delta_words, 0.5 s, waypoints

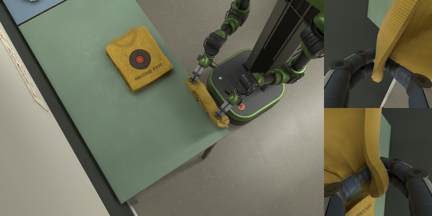R 147 1730 685, -52 41 -75, -23 -91 -33, 5, tips 0 -13 144, 12 8 147, -12 11 146. L 271 1729 493, -65 41 -64, 29 91 29, 4, tips 0 12 147, 12 -8 148, -12 -10 148. Base. Camera 2715, -1 96 29, 100 1 0

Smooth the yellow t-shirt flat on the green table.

R right 2 up 1 away 1 tipaway 0 close 5t500522489i500479490m500482492 L right 2 up 1 away 1 tipaway 0 close 4t500484494i500513494m500511496 B500500500
